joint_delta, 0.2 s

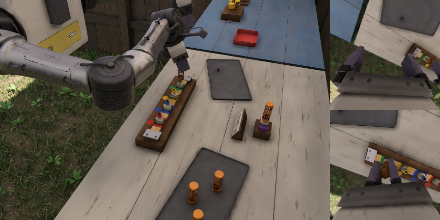R joints 83 3 -85 98 65 -86 -119, 474 135 130, 30 19 -94, 54 -84 0, 21. L joints 69 75 -54 130 -102 100 70, 419 372 205, 29 11 -95, 34 -94 -1, 94. Torso joints 249. Camera 728 -689 628, -28 72 -63, 93 36 0

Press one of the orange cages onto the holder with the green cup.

R492500493499491507500491
